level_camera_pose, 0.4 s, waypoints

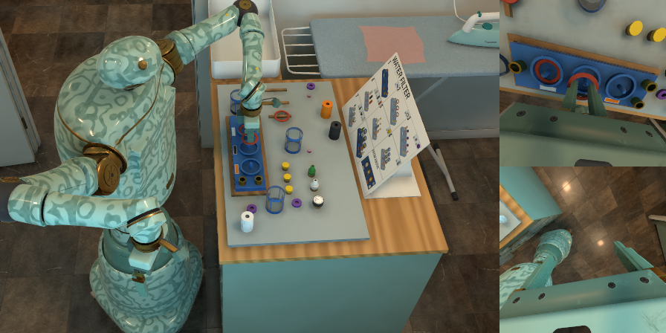R -184 1195 690, 0 100 -1, -28 0 -96, 110. L 45 1445 1346, 0 100 1, 7 1 -100, 20. Base. Camera 2427, 2 77 64, 100 -3 0
R454799423500600499472500404110 L511861587500600501507501400020 B500500500

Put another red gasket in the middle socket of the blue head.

L511868585500600500507500400023
